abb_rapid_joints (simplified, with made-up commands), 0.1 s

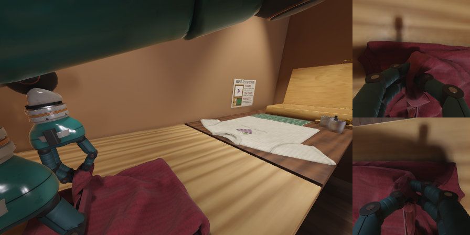R joints 106 1 -90 86 -89 81 167, 292 154 78, 7 -13 -99, -49 86 -15, 0, tips 0 -8 145, 12 5 146, -12 5 147. L joints 73 71 -72 106 -93 69 -10, 456 246 79, 7 -14 -99, 48 -86 16, 0, tips 0 10 145, 12 -5 147, -12 -5 147. Torso joints 482. Base. Head 0 14. Camera 201 0 288, 97 0 -24, 0 -100 0
T_ROB_R: MoveAbsJ [105.7,0.8,-89.7,85.9,-89.0,80.6,166.5], v10, fine, tool0;
T_ROB_R: g_MoveTo 0.0;
T_ROB_R: Set_thumb [0.0,-8.0,145.0];
T_ROB_R: Set_index [11.5,4.8,146.3];
T_ROB_R: Set_middle [-11.5,5.1,146.7];
T_ROB_L: MoveAbsJ [72.6,70.8,-72.3,106.2,-92.8,68.8,-9.7], v10, fine, tool0;
T_ROB_L: g_MoveTo 0.0;
T_ROB_L: Set_thumb [0.0,9.6,145.3];
T_ROB_L: Set_index [11.5,-4.6,146.9];
T_ROB_L: Set_middle [-11.5,-4.7,146.9];
Set_torso [481.8];
Set_base [0.0,0.0,0.0];
Set_head [0.1,14.0];

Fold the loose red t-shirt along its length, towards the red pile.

T_ROB_R: MoveAbsJ [105.3,-2.9,-90.8,82.4,-89.6,80.6,166.3], v150, fine, tool0;
T_ROB_R: Set_thumb [0.0,17.9,129.5];
T_ROB_R: Set_index [11.5,-15.2,135.2];
T_ROB_R: Set_middle [-11.5,-16.2,134.7];
T_ROB_L: MoveAbsJ [69.9,72.7,-72.3,106.9,-93.5,65.7,-11.1], v150, fine, tool0;
T_ROB_L: Set_thumb [0.0,-17.9,129.1];
T_ROB_L: Set_index [11.5,17.2,134.8];
T_ROB_L: Set_middle [-11.5,17.3,134.2];
Set_head [0.1,13.8];
